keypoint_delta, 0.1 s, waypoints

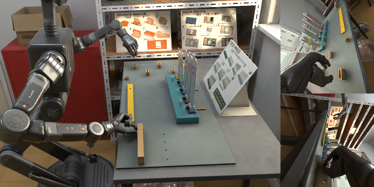R -58 763 1050, 86 49 14, -2 -25 97, 4, tips 15 33 124, 16 61 125, 6 43 74, -10 41 66, -22 39 59. L -77 691 1802, 30 95 10, -53 8 85, 27, tips 15 -26 125, 24 -68 125, 6 -68 126, -10 -40 66, -21 -39 60. Base. Camera 807, -2 48 87, 100 4 0

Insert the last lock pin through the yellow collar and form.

R501500500500499505500501496t500502499i500496499m500500499r500499500l500500499 L501500501498500498498500498t500501500i500499500m500499500r500500500l501501499 B500500500
